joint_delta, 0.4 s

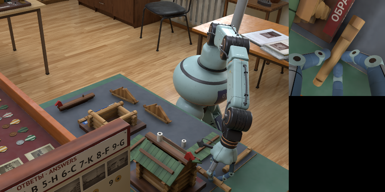R joints 49 65 45 -6 59 -135, 407 -577 48, -8 -20 -98, 1 98 -20, 20, tips 0 -21 146, 12 10 145, -13 10 144. Torso joints 272. Base. Camera 888 -1419 965, -61 60 -53, 69 72 2

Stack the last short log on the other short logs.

R526402541519560541485t500508497i497495498m503496498
